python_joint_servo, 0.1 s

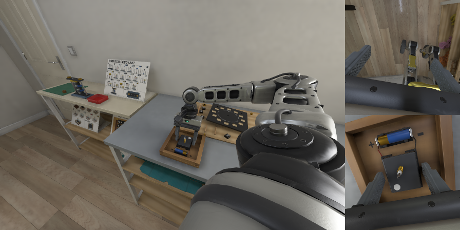R joints 65 95 -77 118 98 -78 92, 300 -386 35, -7 19 -98, 94 33 0, 69. L joints 135 59 -100 104 120 -112 49, 360 279 317, 0 0 -100, 0 -100 0, 110. Torso joints 377. Base. Head -49 34. Camera 98 -66 428, 54 -62 -57, -75 -66 0
right.servo_j([1.141, 1.652, -1.346, 2.053, 1.718, -1.366, 1.605])
right.gripper.move(0.069)
left.servo_j([2.359, 1.025, -1.749, 1.811, 2.101, -1.951, 0.853])
left.gripper.move(0.110)
torso.move(0.377)
base.move(0.000, 0.000, 0.000)
head.move(-0.851, 0.601)

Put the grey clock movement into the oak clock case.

right.servo_j([1.141, 1.652, -1.347, 2.054, 1.716, -1.366, 1.606])
right.gripper.move(0.070)
